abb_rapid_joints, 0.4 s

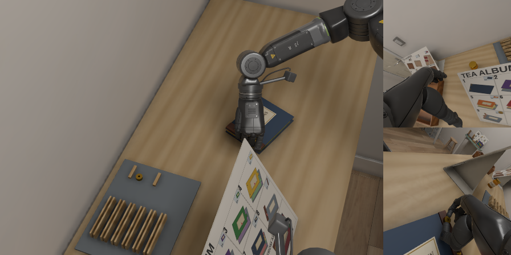R joints 86 80 -99 90 -53 65 94, 400 -404 20, 0 0 -100, 14 99 0, 5, tips 18 33 106, 19 60 108, 7 45 63, -10 43 56, -22 42 51. L joints 91 27 -45 86 51 -106 38, 587 171 318, 0 0 -100, -100 0 0, 96, tips 15 12 123, 21 -106 124, 4 -106 125, -13 -107 122, -28 -104 102. Torso joints 243. Base. Camera 649 405 1116, -6 -63 -78, -99 13 -2
T_ROB_R: MoveAbsJ [86.2,79.7,-98.6,89.9,-52.6,65.1,94.1], vmax, fine, tool0;
T_ROB_R: g_MoveTo 4.7;
T_ROB_R: Set_thumb [17.5,32.9,105.9];
T_ROB_R: Set_index [18.7,60.1,107.7];
T_ROB_R: Set_middle [6.6,45.0,62.6];
T_ROB_R: Set_ring [-9.9,43.1,55.9];
T_ROB_R: Set_little [-21.9,41.7,51.1];
T_ROB_L: MoveAbsJ [90.5,26.7,-44.7,85.8,50.5,-106.4,38.4], vmax, fine, tool0;
T_ROB_L: g_MoveTo 96.0;
T_ROB_L: Set_thumb [15.1,12.0,123.1];
T_ROB_L: Set_index [21.1,-105.7,124.2];
T_ROB_L: Set_middle [4.0,-106.2,125.3];
T_ROB_L: Set_ring [-12.5,-106.9,121.5];
T_ROB_L: Set_little [-28.1,-104.4,102.2];
Set_torso [243.4];
Set_base [0.0,0.0,0.0];

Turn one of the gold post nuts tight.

T_ROB_R: MoveAbsJ [85.5,83.7,-98.6,95.1,-55.4,55.8,106.3], vmax, fine, tool0;
T_ROB_R: g_MoveTo 0.0;
T_ROB_R: Set_thumb [18.9,41.1,102.5];
T_ROB_R: Set_index [20.0,51.1,103.3];
T_ROB_R: Set_middle [6.7,45.0,62.5];
T_ROB_R: Set_ring [-10.0,43.3,55.7];
T_ROB_R: Set_little [-21.5,41.8,51.2];
T_ROB_L: MoveAbsJ [90.5,26.6,-44.7,85.6,50.5,-106.3,38.3], vmax, fine, tool0;
Set_base [-0.1,0.3,0.0];
